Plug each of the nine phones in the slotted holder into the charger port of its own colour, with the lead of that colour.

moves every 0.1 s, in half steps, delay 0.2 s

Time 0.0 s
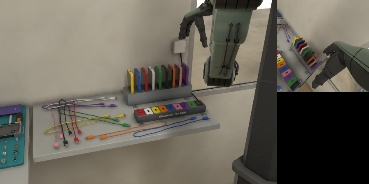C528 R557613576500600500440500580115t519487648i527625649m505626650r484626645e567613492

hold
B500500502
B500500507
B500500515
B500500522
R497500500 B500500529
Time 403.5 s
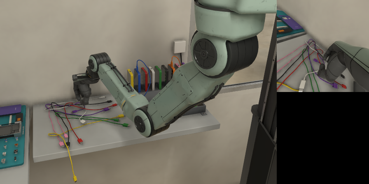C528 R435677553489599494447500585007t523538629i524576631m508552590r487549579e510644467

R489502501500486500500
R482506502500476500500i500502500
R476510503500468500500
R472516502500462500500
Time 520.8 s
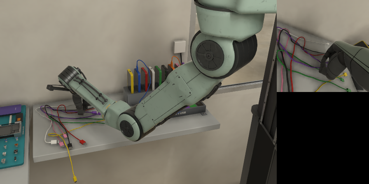C528 R438687546501600499518501598000t522548630i525561631m509554576r487552567e500643459

R492510503502472510500
R496508502500484506500
R499504501499492504500
hold
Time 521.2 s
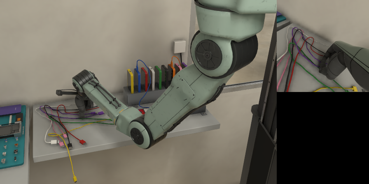C528 R436690547493600499488500599000t522548630i525561631m509554576r487552567e507648457

hold
hold
hold
hold
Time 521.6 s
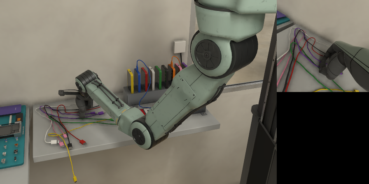C528 R435691547491600498485500599000t522548630i525561631m509554576r487552567e508648457

Rt505527480i506475479m500500501r500500501
Rt502514489i503489489m500498504r500498505
Rt500497498i499506498m499500507r500497508
Rt500491499i498513500m500499507r500499507
R500496500t500489500i498513501m499500509r500499507
R501494499t500491501m500500507r500499506
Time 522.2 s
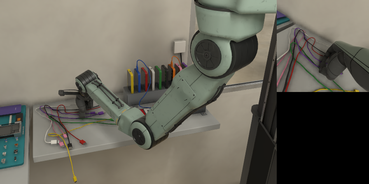C528 R435691547491600498485500599000t522547628i525564629m508553581r487549573e508648457

R500486497500496500500t500497500i500502500m500499504r500499504
R501480493500490500500m500500502
R501474487500478500500t500501500
R502474480500466500500
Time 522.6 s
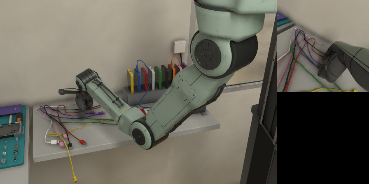C528 R435688546491600498483500598007t522538628i524575631m508552589r487548580e508648457

R502474470499454501500
R502476464497446500500
R505480461497440500500
R503484460497438500500
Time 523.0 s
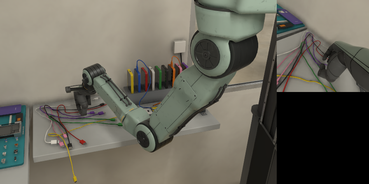C528 R436683541492600496455500589006t522538628i524575631m508552589r487548580e512650456

R503490457499436501500
R503494454497436500500
R504494453496436502500
R503494454496436502500
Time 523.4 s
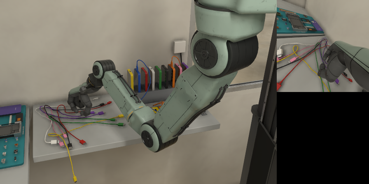C528 R437680531495600492419501558006t522538628i524574631m508552589r487548580e516651457

R503496454497438500500
R502496453497438500500
R503496452497436500500
R503494452497436500500
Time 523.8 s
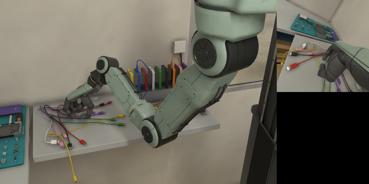C528 R438679521499600490401501514006t522538628i524574631m508552589r487548580e516650461

R503494452496438499500
R502496453496438499500
R502502456497444500500
R502508462499452499500
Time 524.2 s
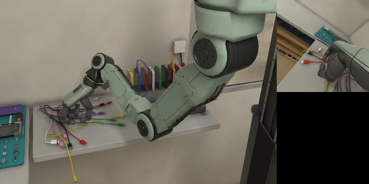C528 R439678510504599490406500466006t522538628i524574631m508552589r487548580e512646465

R501514472497464497500
R500516482499476499500
R501516490499488499500
R501514496
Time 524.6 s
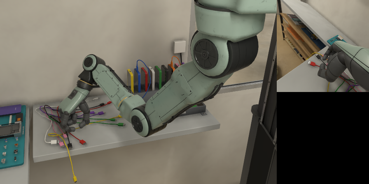C528 R439680503508599491422500437006t522538628i524574631m508552589r487548580e508643466

R500508500
hold
hold
R501514499500506500500
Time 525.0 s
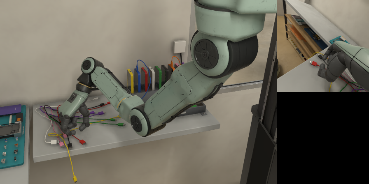C528 R439682502508599491425500434006t522538628i524574631m508552589r487548580e507642466

R503528497500512500500
R504538498501512501500
R504540498501512501500
R504532498
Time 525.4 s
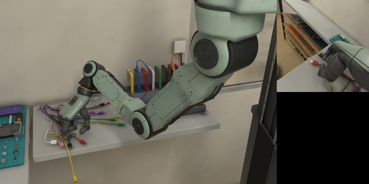C528 R439686502508599490421500439006t522538628i524574631m508552589r487548580e508644465

R501518499
R501508499
R501504499500500500500
Rt500501500i500498500
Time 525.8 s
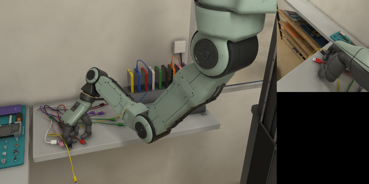C528 R440692502507599490418500442005t522539628i524574630m508552589r487548580e511646463

Rt501504498i501495498m500500497r500500497
Rt501507497i501493497m500500496r500500496
Ri501493497
Rt500497502i499505502m500500503r500500502
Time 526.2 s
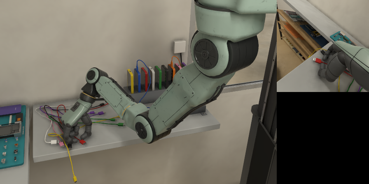C528 R440692502507599490418500442002t522541627i524572629m508552588r487548578e511646462

Rt499498503i499501503
Rt499500503i500499503
Rt499503501
Rt500504501i501496501
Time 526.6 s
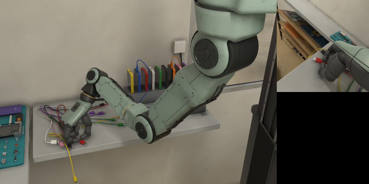C528 R440692501507599490418500442000t523542628i524570630m508552589r487548579e511647462

Rt500504500i500495500
R500504500t500503500
Rt500503500i500496500
Rt500503500i501496499
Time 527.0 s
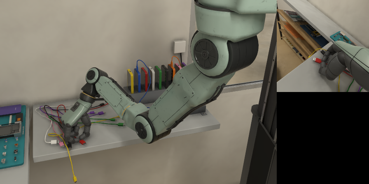C528 R440692501507599490418500442000t522547628i525565630m508552590r487548579e511646462

Rt500504500i501495499
Rt501505497i501494497m500500499
Rt502517490i503484489m500500497r500500497
Rt505527481i506475480m500499496r500500496
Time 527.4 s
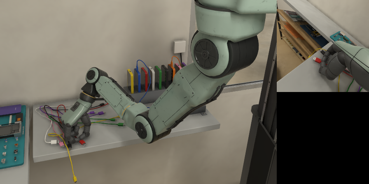C528 R440692502507599490418500442000t523547629i525564631m508552590r487548579e511646463

Rt505529479i507473478m500500496
Rm500500496r500500497
Rm500500496r500500497
Rm500500496r500500497
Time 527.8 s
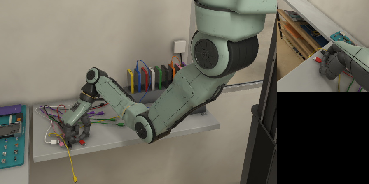C528 R440692502507599490418500442000t523548628i525563630m508552585r487548575e511646462

Rm500500496r500501497
Rm500500496r500501497
Rm500500496r500501497
Rm500501497r500501497
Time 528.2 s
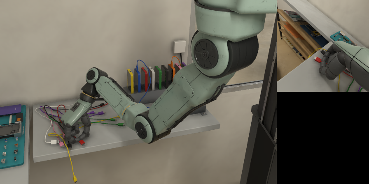C528 R440692502507599490418500442000t523549628i525563630m508552580r487549572e511646462

R500500500m500501498
R500492500m500502498r500501498
R500480500r499502499
R500468500
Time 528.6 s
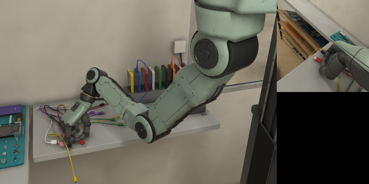C528 R440692502507599490418500442000t523549628i525563630m508553577r487550568e511646463

R501472499t504525482i506476482r500501499
Rt503522486i505479486m500501498r500501498
Rt502518489i504482489m500501497r500501497
Rt502515491i503486491r500501498
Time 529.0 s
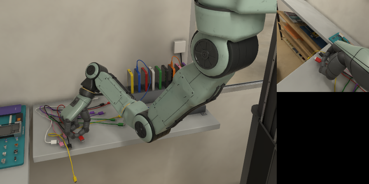C528 R440686502507599491418500442000t523548628i525563630m508554575r486552567e510646463

Rt502515491m500499500r500499500
Rm500499502r500500501
hold
R503498500r500500501
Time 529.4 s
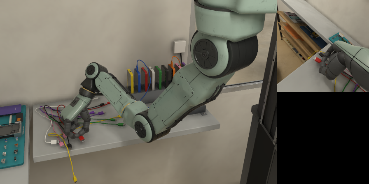C528 R440687501507599490418500442000t523548629i525563631m508555573r486552565e510646463

R510498501503500503500m500500501
R521496503505500507500
R534490504506498508500r500500501
R544486507510498509500
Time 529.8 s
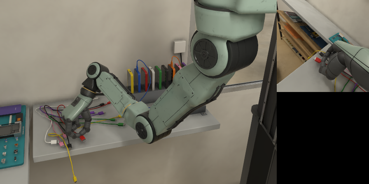C528 R441686502506600492418500442000t523548629i525563631m508554575r486552567e511647462

R554486511512500511500t502517490i503484490
R562486512510504509500t503520488i504482487
R565486515509508508500t503522486i504479485
R562486518507512507500t504525483i505477482
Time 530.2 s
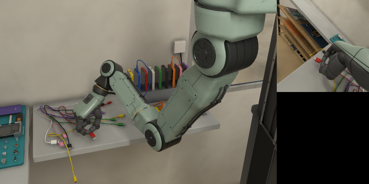C528 R452683504497600500419498442000t523548629i525563631m508554575r486552567e519652459

R559486521506514505500t504527480i506475479
R553488518504514504500t505530478i507472477
R545490516503514503500
R535492512501512501500
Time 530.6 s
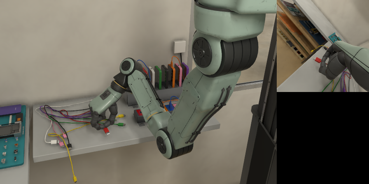C528 R465680508492600506414496450000t523549629i525563631m508554575r486552567e528656454

R523496507501508501500
R510498504t504526481i506475480r500500499
R503500503t503523484i505478483m500501498r500501498
Rt502519488i504481487m500501497r500501497
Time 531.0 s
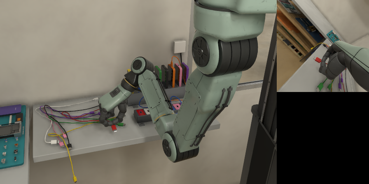C528 R472679511490599508410495457000t523549629i525563631m508554575r486552567e533658452

R500500500t502515491i503485490m500501498r500501499
Rm500499500
Ri503485490m500499502r500500501
hold
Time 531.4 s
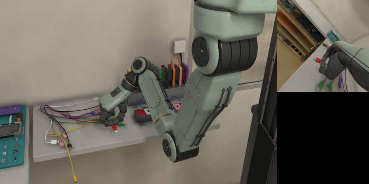C528 R472679511491599508410495457000t523548629i525563631m508555573r486553566e533658452

Rr500499501
Rm500500501
hold
R501502501
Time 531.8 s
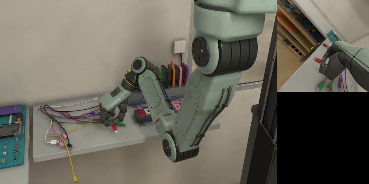C528 R472679511491599508410495457000t523548630i525563631m508554575r486552567e533658452

R503508505
R505514512499498499500
R507518517497496497500
R510524519497496495500
R510528519495498493500
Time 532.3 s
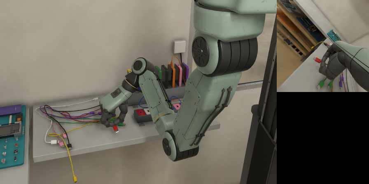C528 R473681513491599507411495456000t523548630i525563631m508554575r486552567e533658453

R508528518494498495500
R507528517494498495500t502516490i503484489
R505524512494500495500i503485490
R503518508494500495500
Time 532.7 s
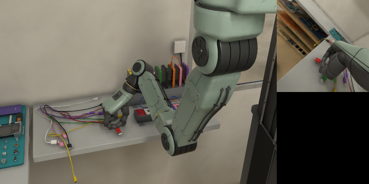C528 R475687517496600503411497454000t523548630i525563631m508554575r486552567e532656457

R503514505
R503510503497500497500
hold
hold
